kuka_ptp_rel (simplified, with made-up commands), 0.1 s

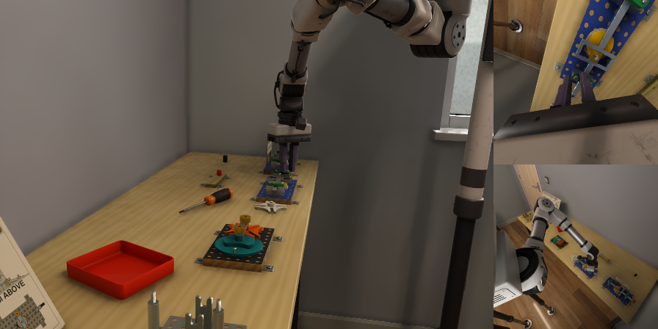R joints -67 108 125 130 99 53 155, 575 82 57, 0 1 -100, 58 82 1, 17. Torso joints 621. Base. Camera 108 1233 350, 45 -87 -23, -89 -46 3

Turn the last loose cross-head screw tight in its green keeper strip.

PTP_REL {A1 -0.06, A2 -0.11, A3 -0.07, A4 -0.04, A5 -0.04, A6 0.10, A7 -1.16}
GRIP(17.8)
